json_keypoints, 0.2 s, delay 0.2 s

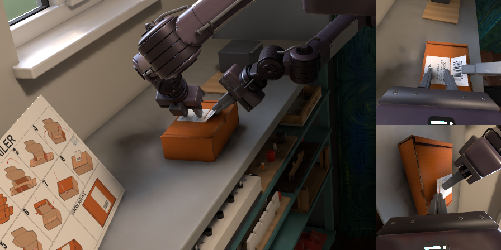R 415 -8 91, 77 3 -64, 63 10 77, 0. L 482 16 83, 11 -64 -76, -99 -15 -1, 30. Base. Camera -319 1284 774, 49 -76 -44, -87 -48 -14
{"right": {"points": [323.0, -11.6, 168.1, 408.8, -9.0, 83.7, 421.5, -7.1, 99.1]}, "left": {"points": [468.9, 92.9, 174.1, 457.3, 12.5, 82.4, 506.2, 20.0, 83.0]}, "base": [0.0, 0.0, 0.000]}

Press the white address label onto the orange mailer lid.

{"right": {"points": [323.1, -11.2, 167.6, 402.5, -9.7, 75.5, 427.9, -5.8, 106.1]}, "left": {"points": [469.3, 92.3, 167.9, 456.5, 12.6, 75.6, 506.0, 20.2, 75.8]}, "base": [0.1, 0.0, 0.000]}
